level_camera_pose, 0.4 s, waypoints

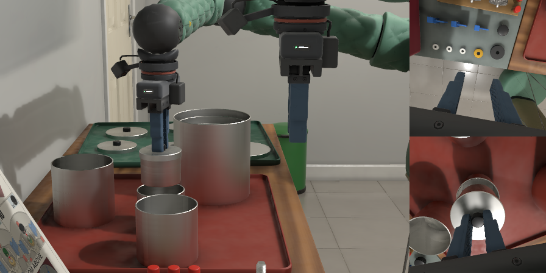R -83 310 1210, 0 100 0, 27 0 96, 17. L 114 192 827, 0 100 0, 9 0 100, 38. Base. Camera 479, 0 24 97, 100 0 0
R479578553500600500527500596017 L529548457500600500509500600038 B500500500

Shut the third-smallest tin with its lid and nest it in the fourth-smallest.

R479585553500600500527500596000
